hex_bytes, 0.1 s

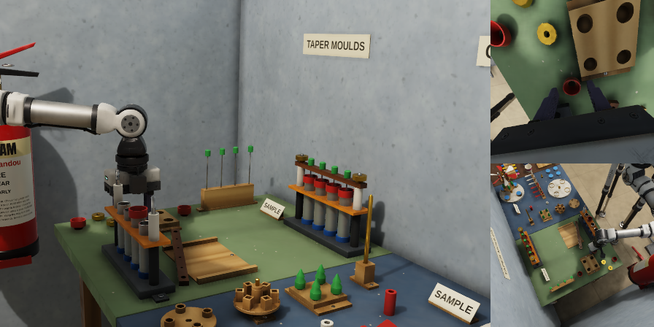R -234 400 1120, 0 100 0, 86 0 50, 54. Base. Camera 1237, 1 23 97, 100 -3 0

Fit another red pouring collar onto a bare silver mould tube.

8017FB82D800800800824800800800
